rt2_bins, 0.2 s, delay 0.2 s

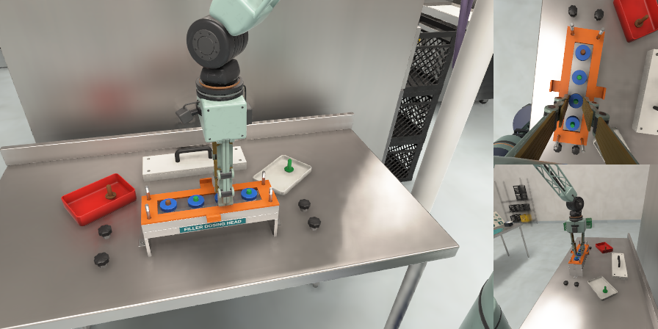R 572 -415 979, 0 0 -100, -1 -100 0, 36. Base. Camera 674 234 1505, -19 -80 -57, -97 23 1

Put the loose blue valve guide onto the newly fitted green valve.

0 128 128 128 128 128 128 183 128 128 128
